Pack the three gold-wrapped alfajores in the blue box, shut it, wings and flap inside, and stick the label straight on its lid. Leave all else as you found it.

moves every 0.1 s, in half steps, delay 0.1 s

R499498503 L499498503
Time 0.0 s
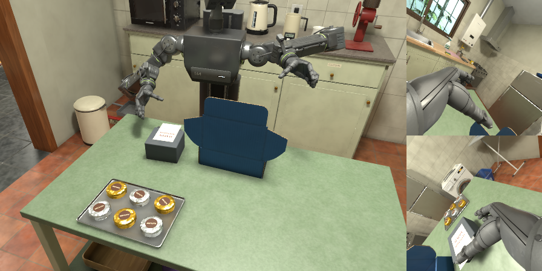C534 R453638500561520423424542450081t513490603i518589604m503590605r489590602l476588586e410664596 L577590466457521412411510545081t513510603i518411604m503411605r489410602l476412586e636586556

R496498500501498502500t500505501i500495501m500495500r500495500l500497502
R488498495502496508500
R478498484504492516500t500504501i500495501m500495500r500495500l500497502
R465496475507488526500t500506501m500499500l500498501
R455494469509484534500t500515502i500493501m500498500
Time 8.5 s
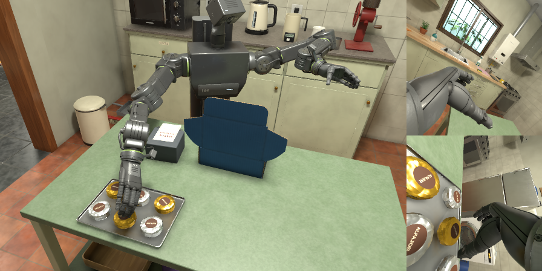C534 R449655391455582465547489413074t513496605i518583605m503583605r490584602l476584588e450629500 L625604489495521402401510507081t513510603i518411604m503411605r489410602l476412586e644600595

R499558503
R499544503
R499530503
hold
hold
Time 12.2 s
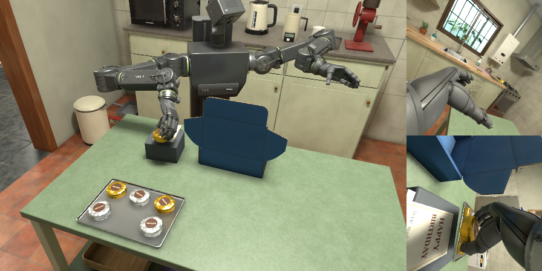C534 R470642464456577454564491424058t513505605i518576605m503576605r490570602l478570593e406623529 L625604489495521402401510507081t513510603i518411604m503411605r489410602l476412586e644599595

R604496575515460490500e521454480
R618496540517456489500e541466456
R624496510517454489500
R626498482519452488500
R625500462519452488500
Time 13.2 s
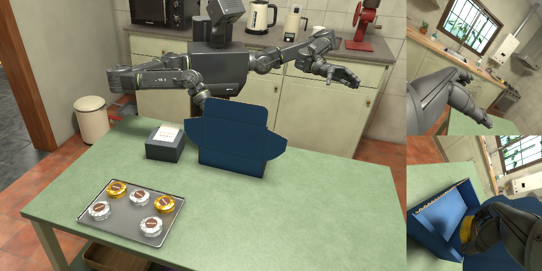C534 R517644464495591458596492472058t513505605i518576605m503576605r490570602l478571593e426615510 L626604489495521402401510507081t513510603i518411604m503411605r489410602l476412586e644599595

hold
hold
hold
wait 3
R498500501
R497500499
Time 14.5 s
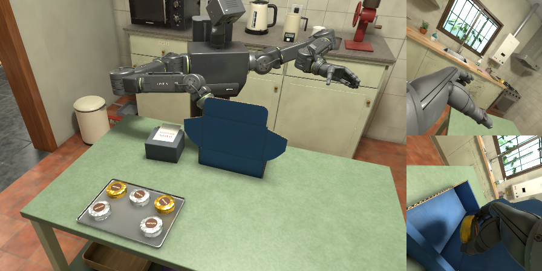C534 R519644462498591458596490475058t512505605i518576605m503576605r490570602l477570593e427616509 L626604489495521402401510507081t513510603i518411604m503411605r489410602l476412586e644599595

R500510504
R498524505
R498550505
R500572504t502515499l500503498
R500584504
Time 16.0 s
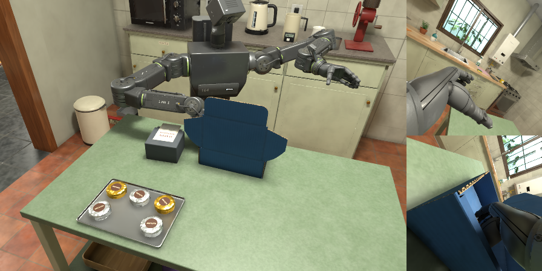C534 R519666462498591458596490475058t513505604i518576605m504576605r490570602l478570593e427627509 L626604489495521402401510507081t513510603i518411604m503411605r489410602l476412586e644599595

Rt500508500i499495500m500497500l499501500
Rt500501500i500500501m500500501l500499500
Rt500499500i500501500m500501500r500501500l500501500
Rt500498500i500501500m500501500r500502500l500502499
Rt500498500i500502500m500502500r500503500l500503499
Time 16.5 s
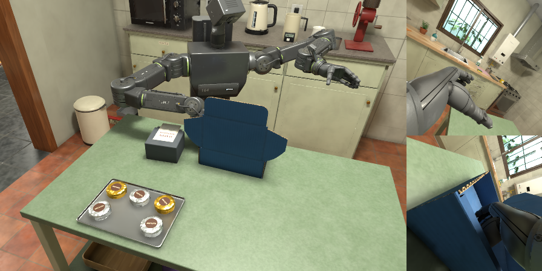C534 R519666462498591458596490475061t513503604i518577605m503577605r490570602l478571593e427627509 L626604489495521402401510507081t513510603i518411604m503411605r489410602l476412586e644599595

Rt500498500i500503500m500503500r500504500l500503499
Rt500493500i500505500m500506500r500511500l500507498
Ri500503500m500504500l499511496
Rm500502500
Rl499507497
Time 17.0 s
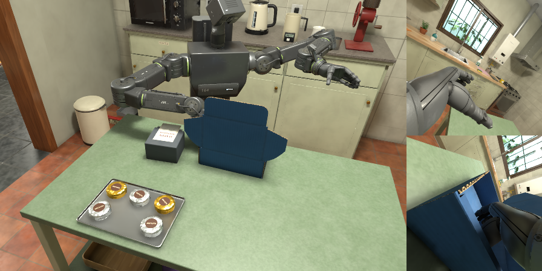C534 R519666462498591458596490475074t513496604i518583605m503583605r490582602l478577591e427627509 L626604489495521402401510507081t513510603i518411604m503411605r489410602l476412586e644599595

R499494503
R499486503
R501466502
R504440503
R501416506
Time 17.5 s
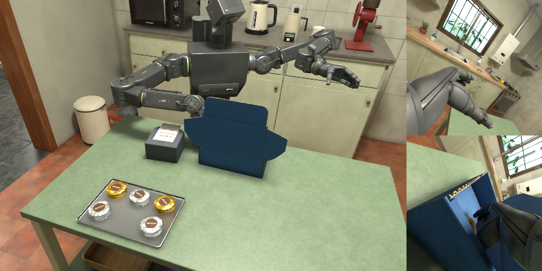C534 R519662462498591458596490475075t513496604i518583605m503583605r490583602l478581589e427625509 L625604489495521402401510507081t513510603i518411604m503411605r489410602l476412586e644599595

R497400511499502503500
R478404523498506505500e489446510
R450420539496512509500
R418446551496516513500
R395466559495520516500
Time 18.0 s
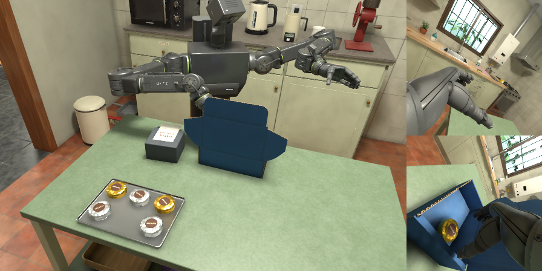C534 R515645467494590457596493471075t513496604i518583605m503583605r490583602l478581589e425617511 L626604489495521402401510507081t513510603i518411604m503411605r489410602l476412586e644599595

R379482558495524516500
R370490554496526518500
R368494541496526518500
R365498523498526517500
R368500494498526514500
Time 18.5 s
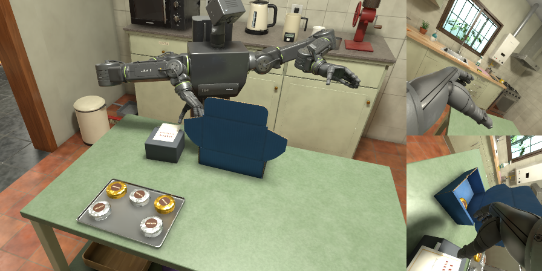C534 R490642477476587456590502456075t513496604i518583605m503583605r490583602l478581589e410615524 L625604489495521402401510507081t513510603i518411604m503411605r489410602l476412586e644599595

R375500463501528511500
R386504433501526506500e474508541
R398506408501526502500
R409510394500524500500
R415516384500524496500
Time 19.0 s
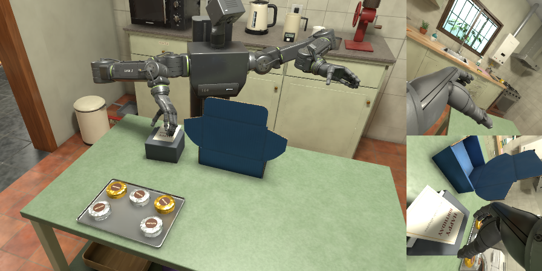C534 R466642467465585462580507441075t513496604i518583605m503583605r490583602l478581589e401618536 L625604489495521402401510507081t513510603i518411604m503411605r489410602l476412586e644599595

R420520380499522494500
R423522378497522490500
R425524377498520488500
R428524378496520484500
R428524379496520484500e532504458
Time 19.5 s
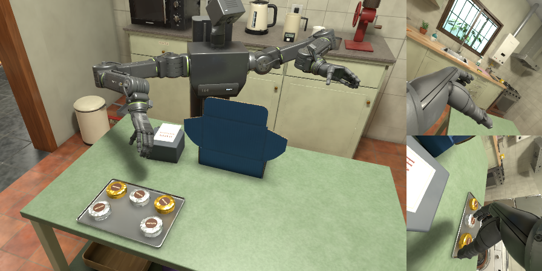C534 R448647439466589469570501428075t513496604i518583605m503583605r490583602l478581589e405620530 L625604489495521402401510507081t513510603i518411604m503411605r489410602l476412586e644599595

R430524383495520482500
R439520399494518485500
R452516421494514489500
R469510449495508494500
hold
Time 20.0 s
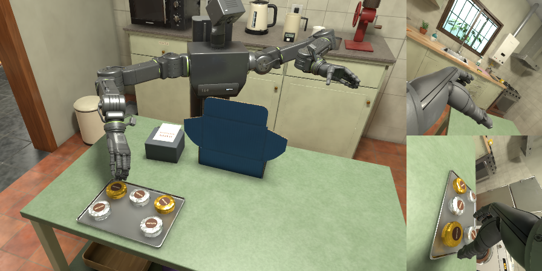C534 R437651420472591471561493421075t513496604i518583605m503583605r490583602l478581589e412621521 L625604489495521402401510507081t513510603i518411604m503411605r489410602l476412586e644599595

R493502490497502499500
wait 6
R501498502
hold
hold
R501510502
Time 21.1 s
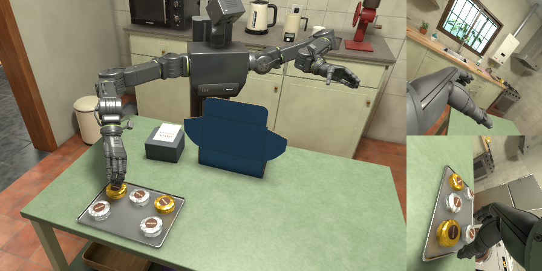C534 R436651418472591470560492421075t513496604i518583605m503583605r490583602l478581589e413621520 L625604489495521402401510507081t513510603i518411604m503411605r489410602l476412586e644599595

R501524502
R501546502
R499560503
R499564503
R499558503
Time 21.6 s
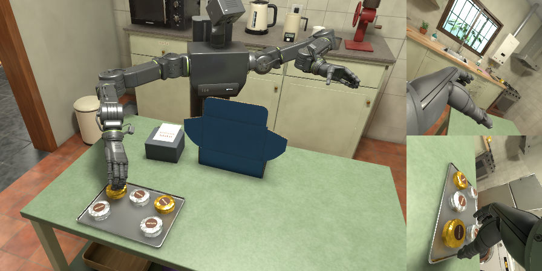C534 R436659418472591470560492421075t513496604i518583605m503583605r490583602l478581589e413624521 L625604489495521402401510507081t513510603i518411604m503411605r489410602l476412586e644599595

R501544502
R501528502
R501516502
hold
hold
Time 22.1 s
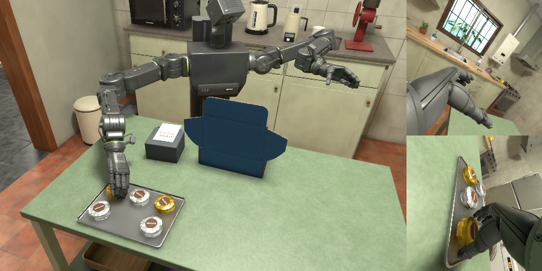C534 R436666418472591470560492421075t513496604i518583605m503583605r490583602l478581589e413627521 L625604489495521402401510507081t513510603i518411604m503411605r489410602l476412586e644599595

hold
R499498503
hold
Rt500506500i500495500m500494500r500495500l499495502
Rt500511500i500489500m500489500r500489500
Rt500504500i500498500m500499500r500495500l499499501
Ri500500499m500499500l500499500
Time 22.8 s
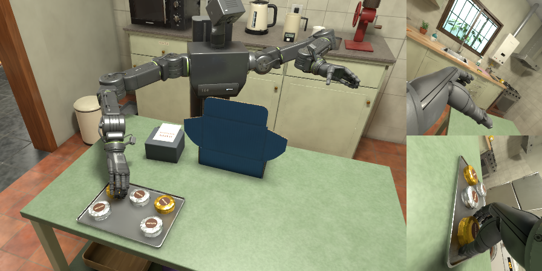C534 R436667418472591470560492421063t513501605i518577606m503577605r490577602l477575592e413627521 L625604489495521402401510507081t513510603i518411604m503411605r489410602l476412586e644599595

Rt500504500i500498500m500498500r500497500l500497500
Rt500511500i500494500m500495500l500498500
Rt500517500i500492501m500495500r500496500l500498500
Rr500498500
R501494502t501515499i499490500m500493499r500497500l500498500
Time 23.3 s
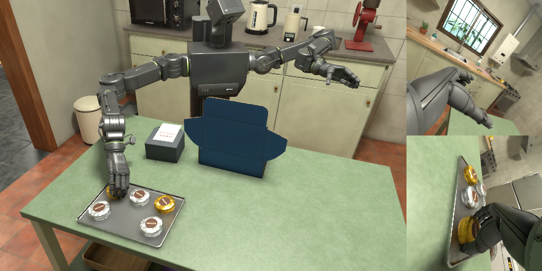C534 R436667418472591470560492421058t513505605i518576605m503576605r490572602l477572592e413627521 L625604489495521402401510507081t513510603i518411604m503411605r489410602l476412586e644599595

R501486502
R505470509
R513450520499502503500m500494500
R526438541498504505500e482474521
R540434565497506508500e474466529
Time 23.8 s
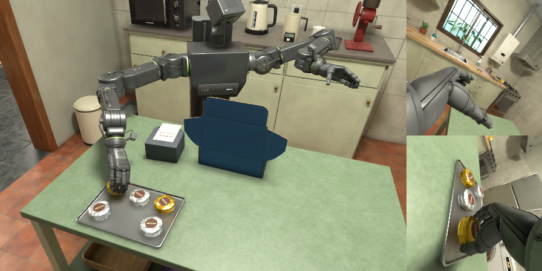C534 R437662420471591470560493420058t513504605i517575605m503575605r490569602l477571592e412626521 L625604489495521402401510507081t513510603i518411604m503411605r489410602l476412586e644599595

R554436587498506513500e469474536
R564442602498506513500e473476534
R569446611498506514500
R571450614498504513500
R571454616498502513500
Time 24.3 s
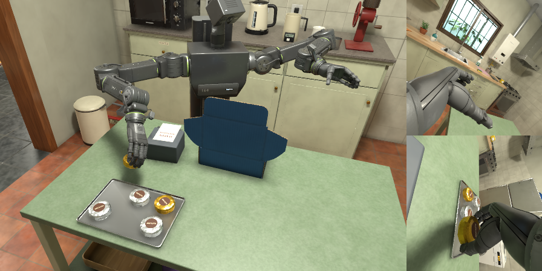C534 R450649441461587469557496418058t513504604i517575605m503575605r490569602l477571592e405620529 L625604489495521402401510507081t513510603i518411604m503411605r489410602l476412586e644599595

R573460615498500510500
R576468616500498509500e498474505
R579476617502494508500t499516499i500491500m501495499e504462500
R584486614503490505500e512448496
R591492606504486503500e523436488
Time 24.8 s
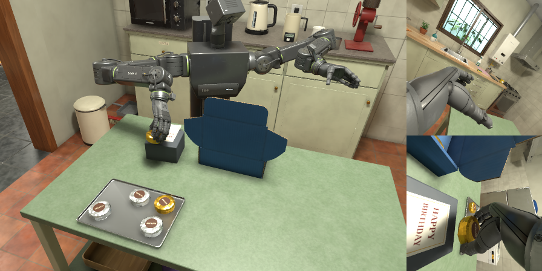C534 R467642464457584466559499420058t512505604i518575605m503575605r490569602l477571592e405614531 L625604489495521402401510507081t513510603i518411604m503411605r489410602l476412586e644599595

R602496592507482501500e537426476
R612498573508478498500e557416466
R622498549512476496500t502515500m500494500e571410459
R628500526512472494500e583414457
R632500506513470491500e590436451
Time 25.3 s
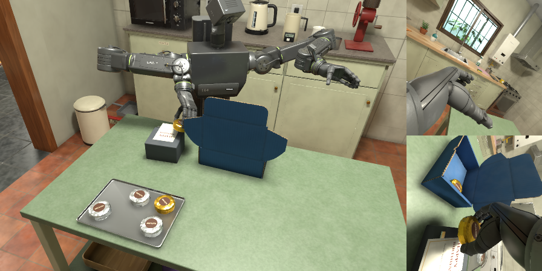C534 R490642477463586464571502430058t513504605i518575605m503575605r490569602l477571592e416597524 L625604489496521402401510507081t513510603i518411604m503411605r489410602l476412586e644599595

R633500492513466491500e590462447
R635502482514464488500e586492440
R636504475516462487500
R632506472517460485500
R628506472517462485500
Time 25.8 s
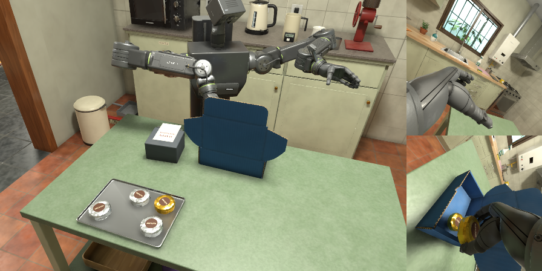C534 R516642473475591466585503447058t513504605i518575605m503575605r490569602l477571592e431593515 L626604489496521402401510507081t513510603i518411604m503411605r489410602l476412586e644599595

R609506475513466486500
R585504481510474488500
R554502488507482492500
hold
hold
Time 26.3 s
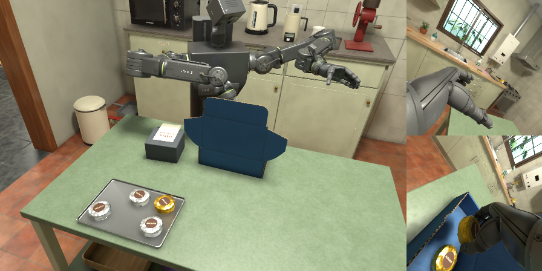C534 R535644469488595471594501465058t513504605i518575605m503575605r490569602l477571592e445597506 L626604489495521402401510507081t513510603i518411604m503411605r489410602l476412586e644599595

hold
hold
R498500501499500498500
hold
hold
R498510501
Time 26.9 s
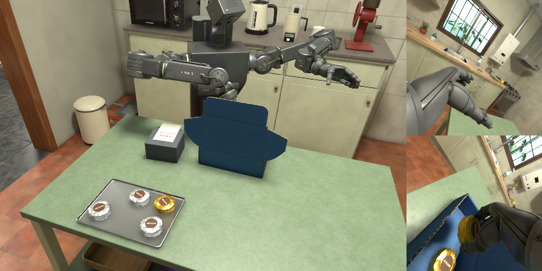C534 R536644469489595471594500466058t513504605i518575605m503575605r490569602l477571592e445598506 L626604489495521402401510507081t513510603i518411604m503411605r489410602l476412586e644599595

R498524501
R498552501e503518494
R498572501
R498584501
R498584501
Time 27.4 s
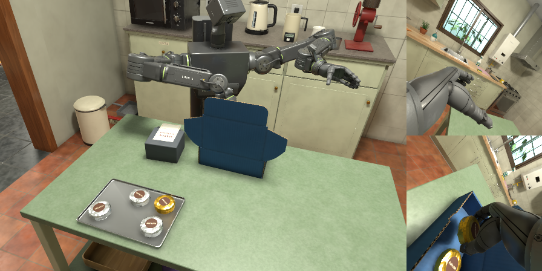C534 R536651468489595471594500466058t513504605i518575605m503575605r490569602l477571592e446600505 L626604489495521402401510507081t513510603i518411604m503411605r489410602l476412586e644599595

R496570502
R496552502
R497534504
R499522503
hold
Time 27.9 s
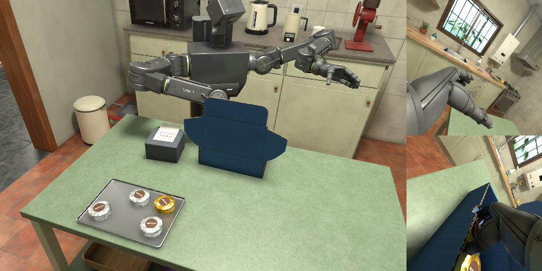C534 R536665468490595471594500466058t513504605i518575605m503575605r490569602l477571592e446608502 L626604489495521402401510507081t513510603i518411604m503411605r489410602l476412586e644599595

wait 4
R496498502
hold
hold
R496500502t500508500i500496500m500497500
Rt499500500i500500501m500499500
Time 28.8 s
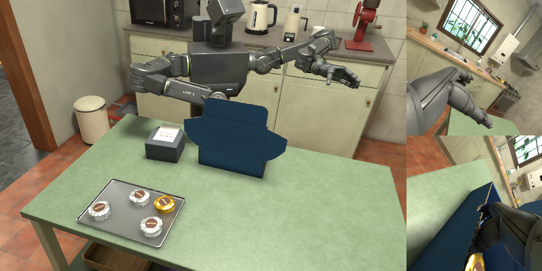C534 R536666468490595471594500466058t513504605i518575605m503575605r490569602l477571592e446608502 L626604489495521402401510507081t513510603i518411604m503411605r489410602l476412586e644599595

Rt500499500i500501500m500501500r500501500l500501500
Rt500499500i500501500m500502500r500502500l500502500
Rt500498500i500502500m500502500r500503500
Rt500497500i500503500m500503500r500504500l500503500
Rt500494500i500505500m500506500r500510500l500508498
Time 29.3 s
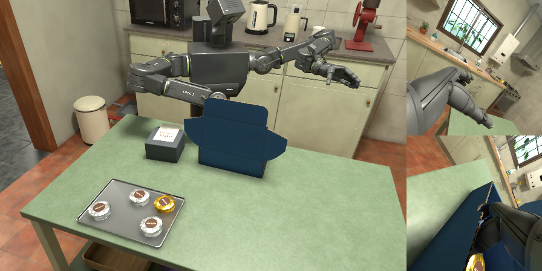C534 R535667468490595471594500466063t513502605i518577606m503577605r490571602l477573592e446609502 L626604489495521402401510507081t513510603i518411604m503411605r489410602l476412586e644599595

Rr500511500l500509497
hold
hold
R498494501
R498486501
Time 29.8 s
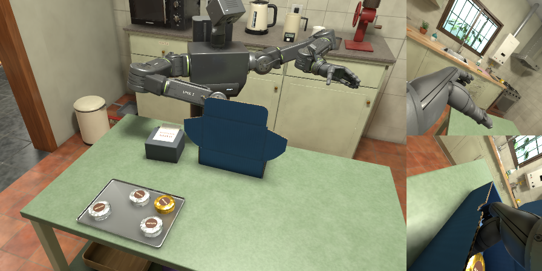C534 R535666468490595471594500466074t513496605i518582606m503583605r490583602l477582589e446608502 L626604489495521402401510507081t513510603i518411604m503411605r489410602l476412586e644599595

R496468502e498478505
R497442504
R494420505
R488402508499500503500
R467404515498502505500
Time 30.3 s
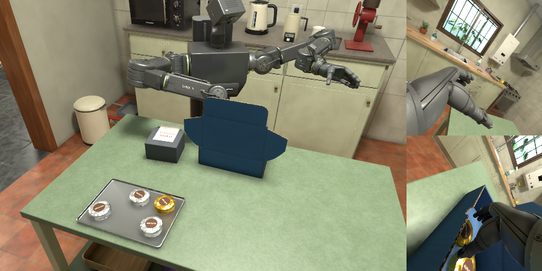C534 R535657469490595471594500466074t513496605i518582606m503583605r490583602l477583589e445602504 L626604489495521402401510507081t513510603i518411604m503411605r489410602l476412586e644599595

R441420521496504509500
R411444528492506511500e434466541
R388466531489506514500e416476550
R373478532490508516500e408486557
R366486533490508516500
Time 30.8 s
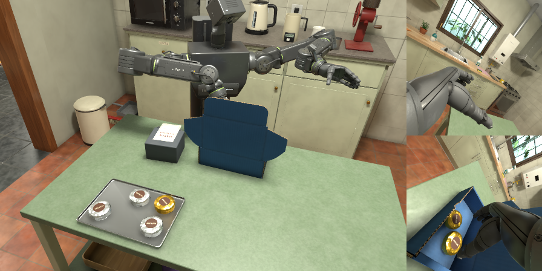C534 R520643473482593467593504463074t513496605i518582606m503583605r490583602l477583589e431596513 L626604489495521402401510507081t513510603i518411604m503411605r489410602l476412586e644600595

R364490532490510516500
R362492529490510516500
R363494522492510515500
R362496513492510515500e413538579
R367498492493510513500e424542575
